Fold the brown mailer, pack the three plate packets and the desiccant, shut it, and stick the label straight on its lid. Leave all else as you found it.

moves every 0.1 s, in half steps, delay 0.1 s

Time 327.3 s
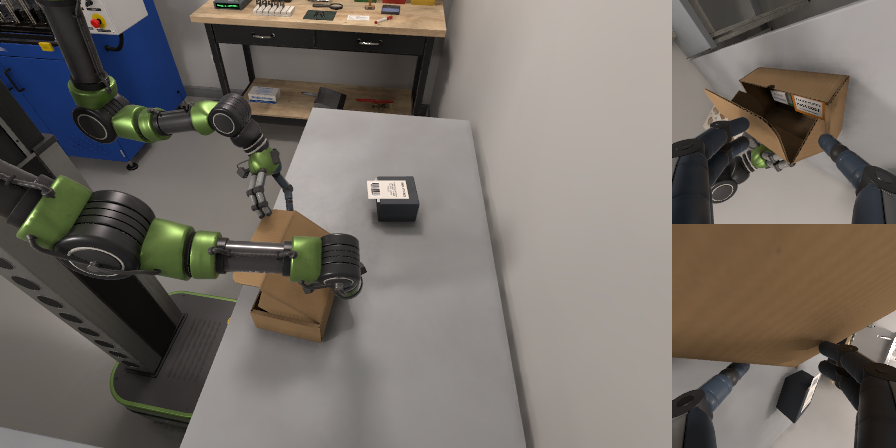C548 R497666366486561578463424553075t500453646i512545647m488545646e414596329 L462650391525562426551556565075t500547645i512455646m488455646e355615439

L519562491
L527558490500500500500
Ri500495500 L533552492
Ri500496500 L535540491
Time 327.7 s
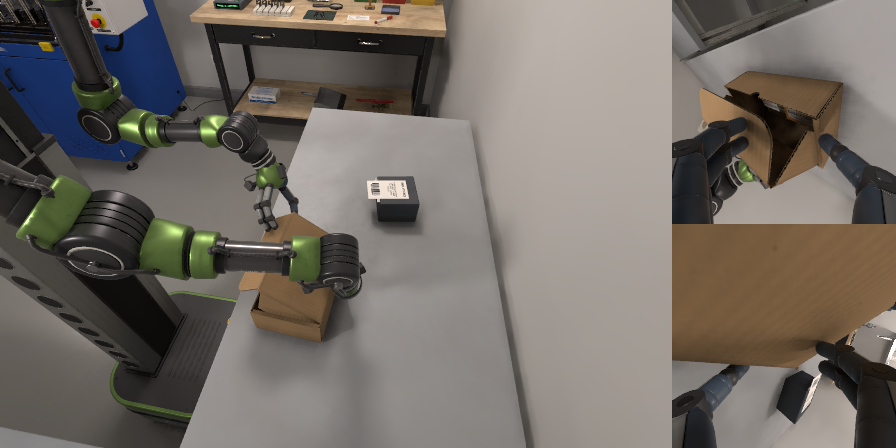C548 R496666367486561578463424553073t500453646i512542647m488545646e414596329 L465660390525563426551556565076t500547645i512453646m488453646e357616439

Ri500497500 L531530492m500504501
Ri500500501 Lm500507501
Rt500501500i500502500 L513508494m500510501
Ri500503500 Lm500512501
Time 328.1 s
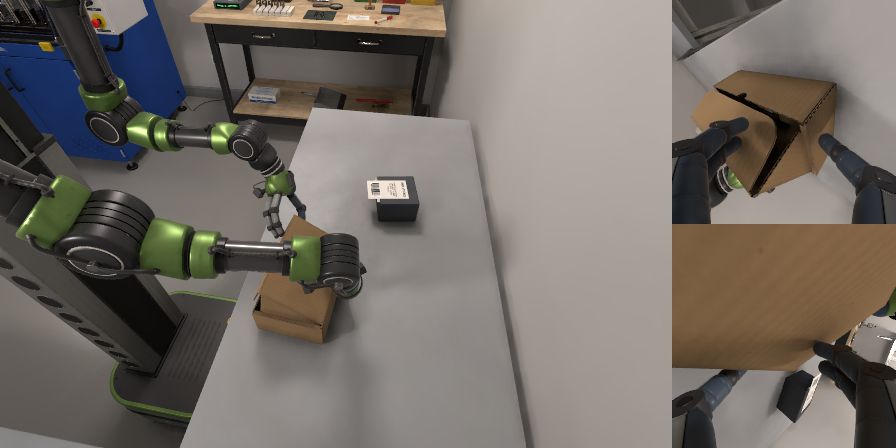C548 R497666366486561578462424553072t500453646i512540647m488545646e414596329 L469664389524562425552557564079t500547645i512454646m488447646e362616438

Ri500504500 Lm500513501
Ri500504500 Lm500515501
Lm500516501
Rt500501500i500502500 Lm500517501
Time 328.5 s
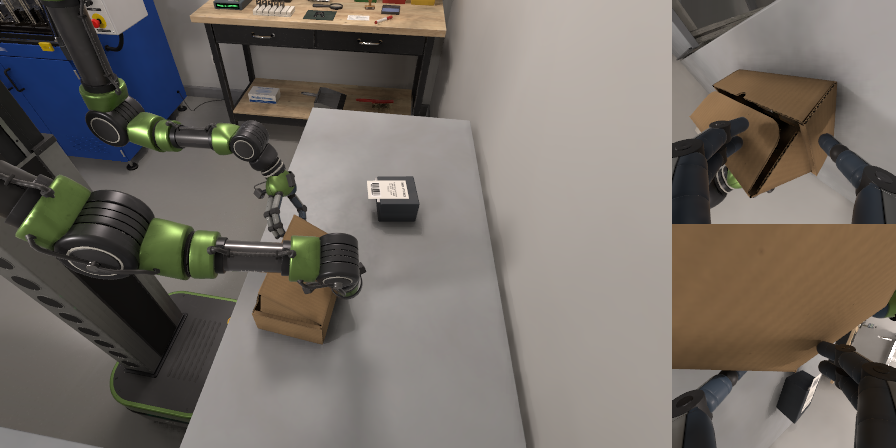C548 R497666366486562578462424553074t500453645i512544647m488545646e414596329 L470664389525562425552557564078t500547645i512454646m488448646e362616437

Lm500517500
R496500501498500500500 L502504500m500518500
R494500501498498498500 L500506500m500518500
R492500501493492495500 L500510500m500519500
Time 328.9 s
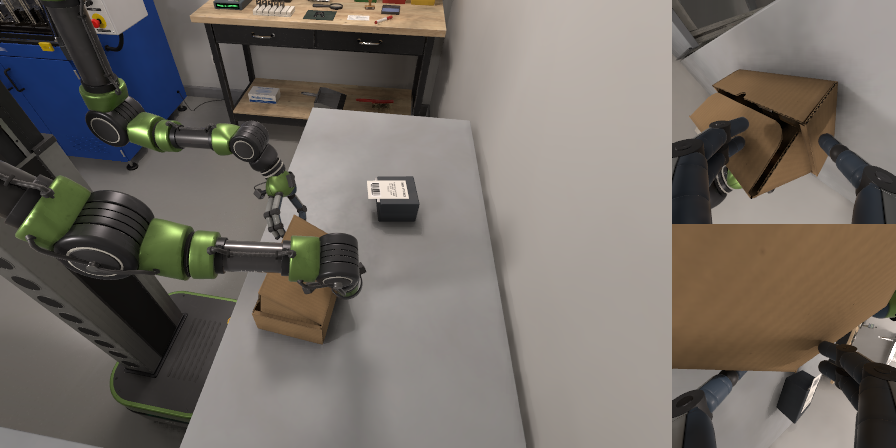C548 R497666366486562577462425554074t500453645i512545647m488545646e414596329 L470664389525562425552557564077t500547645i512454646m488451646e363616437

R490500501490486489500 L498516502
R488502502486482484500 L496520503m500516499
R484504502483478480500 L492522503
R482504502483476478500t500501500 L488520504
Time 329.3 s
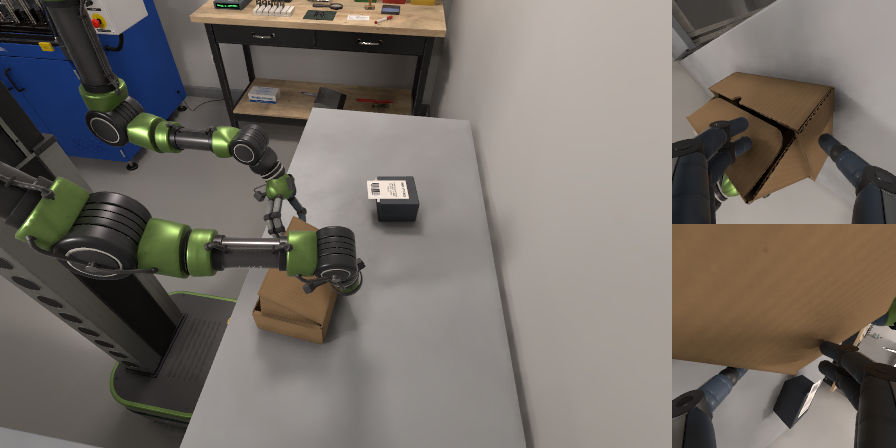C548 R496666366485567573454430555075t500453645i512547647m488545646e412598330 L469667389524562426552556564073t500547645i512454646m488458647e362616438

R482504502483474478500 L484516504m500509499
R484506500485476480500i500497500 L484512504m500507499
R486506500488482483500t500499500 L488506504m500503500
R488506500490488489500 L492502503m500501500
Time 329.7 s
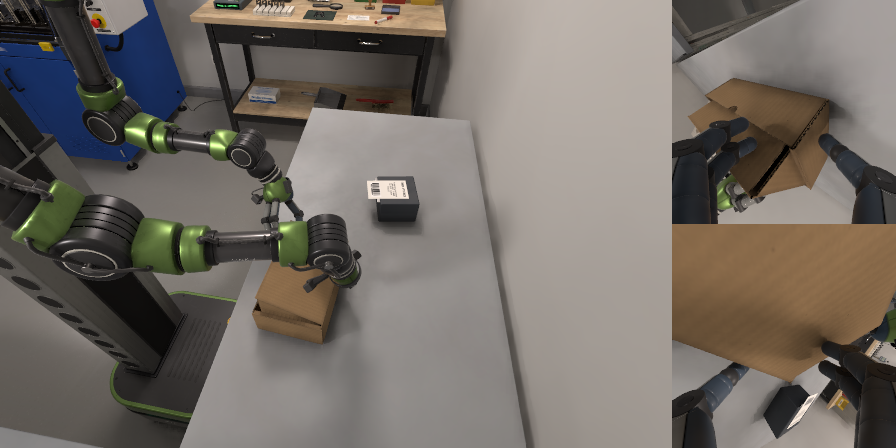C548 R495666367484574565440440553076t500454645i512548646m488545646e408601331 L467670389525563426551556565071t500547645i512454646m488464646e360616438

R490506499i500495501 Lm500499500
Ri500495501 Lm500497500
Ri500494501 L502496498m500495500
Lm500495500
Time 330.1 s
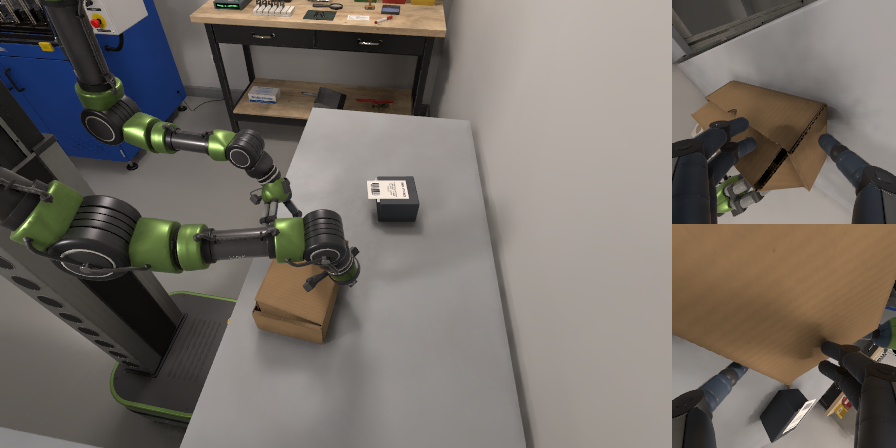C548 R494666367484576563436444553076t500453645i512548646m488545646e406602332 L466671390525563426551556565071t500547645i512454646m488462646e359616438

Ri500494501 Lm500494500
Lm500495500
Rt500501500i500494500 L498496500m500495500
Ri500493500 L489494508
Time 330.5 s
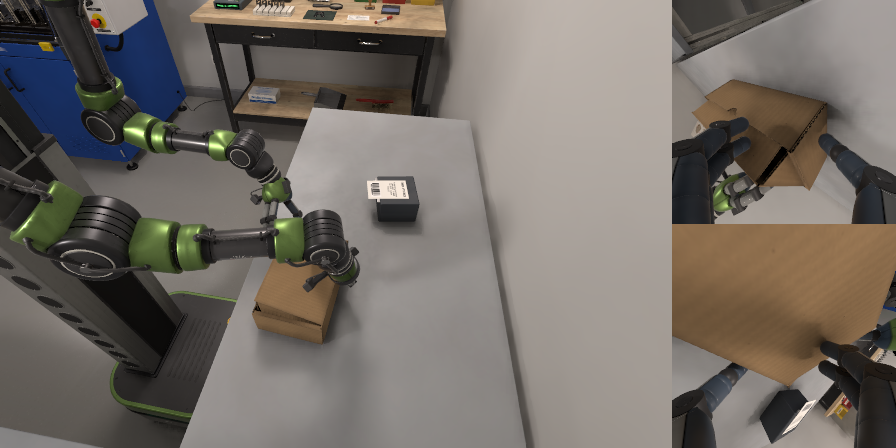C548 R494667367484576563436444553076t500453645i512547647m488545646e406602332 L466671390525563426551556565074t500547645i512454646m488456646e359616438

R494504497500498498500 L480488517
R493504495497496496500 L472476530m500500501
R493506493497492490500 L471456538500502500500m500501500
R493510491492484483500i500492500 L482432543
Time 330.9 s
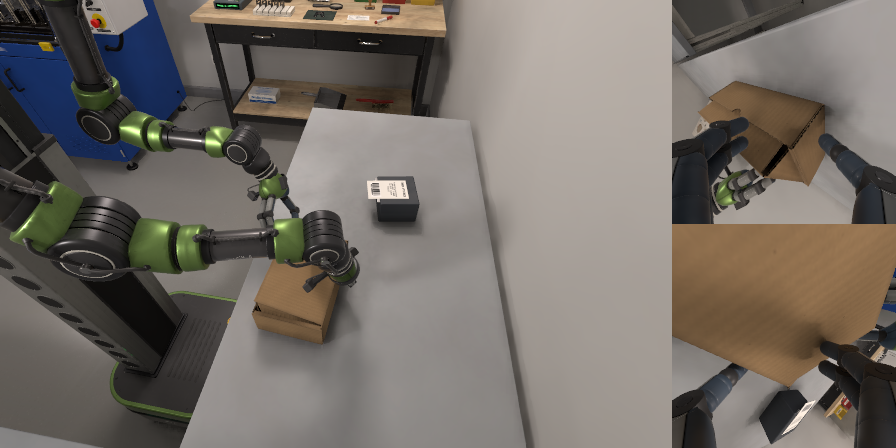C548 R494667367484577562436444552075t500453645i512547647m488545646e406602332 L464668393525563426551556565076t500547645i512454646m488454647e357615438

R490514489489478477500 L491416542
R488518489484474474500 L501418534
R491520491486476474500 L503434524
R491518493489480479500 L502460514
